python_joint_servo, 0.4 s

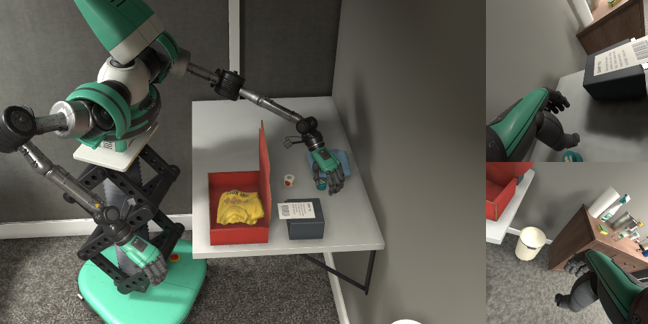R joints 38 124 -80 132 24 -12 77, 286 -458 89, 0 0 -100, 100 -10 0, 50, tips 15 14 125, 21 79 125, 4 79 125, -13 80 121, -28 82 109. L joints 66 19 -60 49 71 -42 -21, 693 92 60, 11 -9 -99, -79 60 -14, 56, tips 15 -11 124, 21 -82 126, 4 -82 125, -13 -83 121, -27 -85 110. Torso joints 273. Base. Camera 871 -1501 1381, -22 76 -61, 96 28 0
right.servo_j([0.664, 2.168, -1.391, 2.300, 0.416, -0.206, 1.338])
right.gripper.move(0.050)
right.move_thumb(0.015, 0.014, 0.125)
right.move_index(0.021, 0.079, 0.125)
right.move_middle(0.004, 0.079, 0.125)
right.move_ring(-0.013, 0.080, 0.121)
right.move_little(-0.028, 0.082, 0.109)
left.servo_j([1.145, 0.331, -1.043, 0.851, 1.246, -0.733, -0.367])
left.gripper.move(0.056)
left.move_thumb(0.015, -0.011, 0.124)
left.move_index(0.021, -0.082, 0.126)
left.move_middle(0.004, -0.082, 0.125)
left.move_ring(-0.013, -0.083, 0.121)
left.move_little(-0.027, -0.085, 0.110)
torso.move(0.273)
base.move(0.000, 0.000, 0.000)

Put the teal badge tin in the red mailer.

right.move_middle(0.005, 0.079, 0.125)
right.move_little(-0.028, 0.082, 0.110)
left.servo_j([1.141, 0.355, -1.055, 0.890, 1.206, -0.732, -0.301])
left.move_ring(-0.013, -0.082, 0.121)
